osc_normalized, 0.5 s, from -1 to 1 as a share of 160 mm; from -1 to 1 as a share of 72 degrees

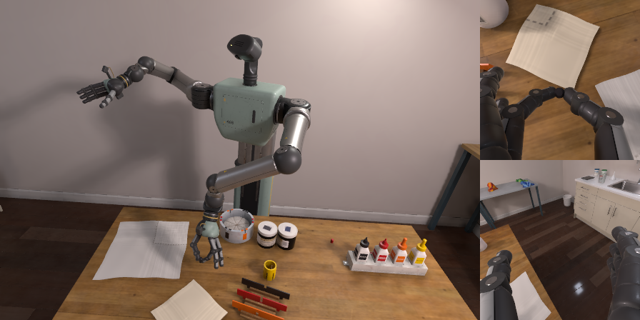R 437 -559 608, 92 -22 -34, -22 -98 3, 126, tips 0 -75 145, 23 74 147, 0 74 147, -23 74 147. L 605 52 133, 57 5 -82, 0 -100 -7, 6, tips 0 12 144, 23 -78 145, 0 -11 146, -23 -79 145. Base. Camera 1278 462 1007, -81 -33 -49, -40 92 5

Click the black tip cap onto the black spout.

[0.000, 0.000, 0.000, 0.000, 0.000, 0.000, -1.00, 0.000, 0.000, 0.000, 0.000, 0.000, 0.000, 0.000, 0.000, 0.000, 0.000, 0.000, 0.000, 0.004, 0.643, 0.352, 0.002, -0.005, 0.156, 1.00, 0.000, 0.000, 0.000, 0.000, 0.000, 0.000, 0.000, 0.000, 0.000, 0.000, 0.000, 0.000, 0.000, 0.000, 0.000]
